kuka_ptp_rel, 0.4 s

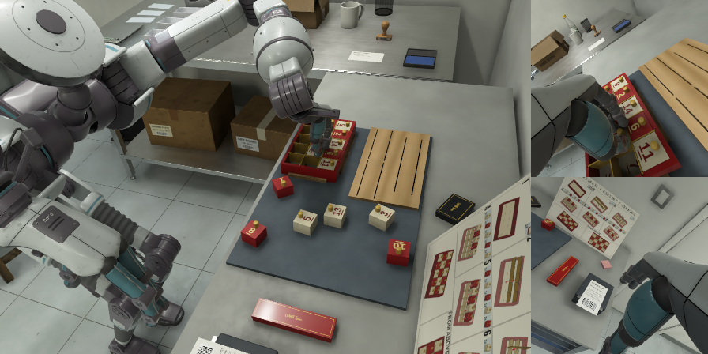R joints 143 81 -66 120 -91 95 -142, 591 -416 283, -1 0 -100, 100 0 -1, 119, tips 21 -14 152, 30 130 154, 6 130 155. L joints 151 43 -112 112 87 -113 153, 694 253 64, 3 1 -100, 0 -100 -1, 15, tips 21 -40 153, 34 -76 155, 9 -76 154. Torso joints 268. Base. Camera 957 -644 765, -33 69 -65, 93 36 -9

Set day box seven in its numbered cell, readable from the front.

L: PTP_REL {A1 2.32, A2 0.21, A3 0.16, A4 0.51, A5 0.25, A6 -0.05, A7 -3.42}
L: GRIP(15.3)
L: SET_middle({middle_x 0.1, middle_y 1.7, middle_z 0.0})
